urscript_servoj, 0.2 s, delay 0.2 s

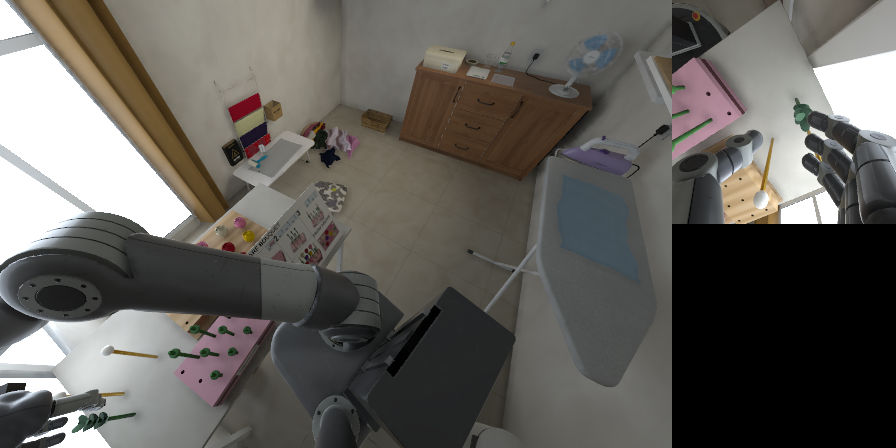R joints -44 49 30 76 -45 73 -15, 367 581 1020, -1 -1 -100, 32 95 -1, 52, tips 0 -39 176, 30 37 178, 0 37 178, -30 36 178. Torso joints 838. Base. Camera -9 107 1696, 41 -40 -82, -70 -71 0
servoj([-0.7693, 0.8550, 0.5203, 1.3218, -0.7926, 1.2812, -0.2564])
rq_move(168)
set_thumb([0.000, -0.039, 0.176])
set_index([0.030, 0.037, 0.178])
set_middle([0.000, 0.037, 0.178])
set_ring([-0.030, 0.036, 0.178])
set_torso([0.838])
set_base([0.000, 0.000, 0.0000])

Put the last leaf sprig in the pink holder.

servoj([-0.8217, 0.9688, 0.5145, 1.1877, -0.8311, 1.2977, -0.3691])
set_index([0.030, 0.036, 0.178])
set_base([0.000, 0.000, 0.0002])
